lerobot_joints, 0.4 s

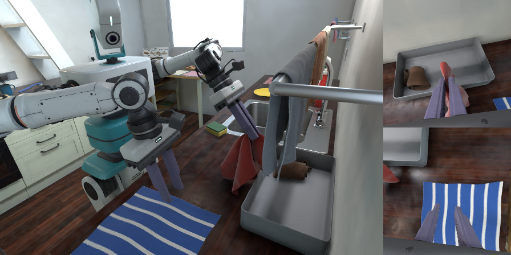R joints 110 50 -99 90 -77 85 -137, 535 -258 1074, 15 13 -98, -5 -99 -14, 33. L joints 109 13 -97 81 -107 75 -110, 636 23 1119, 61 -1 -79, -2 -100 0, 9. Torso joints 397. Base. Camera 823 -566 1444, -52 73 -44, 83 55 -6
{"right_j1.pos": 109.8, "right_j2.pos": 49.8, "right_j3.pos": -99.3, "right_j4.pos": 89.8, "right_j5.pos": -77.4, "right_j6.pos": 84.5, "right_j7.pos": -136.7, "right_grip.pos": 26, "left_j1.pos": 108.7, "left_j2.pos": 13.3, "left_j3.pos": -97.4, "left_j4.pos": 80.8, "left_j5.pos": -106.6, "left_j6.pos": 75.3, "left_j7.pos": -110.2, "left_grip.pos": 7, "t1.pos": 397.2, "forward.pos": 0.0, "left.pos": 0.0, "turn_left.pos": 0.0}

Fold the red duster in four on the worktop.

{"right_j1.pos": 109.7, "right_j2.pos": 49.9, "right_j3.pos": -99.2, "right_j4.pos": 89.8, "right_j5.pos": -77.3, "right_j6.pos": 84.5, "right_j7.pos": -136.7, "right_grip.pos": 26, "left_j1.pos": 105.7, "left_j2.pos": 6.0, "left_j3.pos": -97.2, "left_j4.pos": 62.9, "left_j5.pos": -105.8, "left_j6.pos": 71.1, "left_j7.pos": -120.7, "left_grip.pos": 6, "t1.pos": 397.2, "forward.pos": -0.1, "left.pos": -0.1, "turn_left.pos": 0.0}
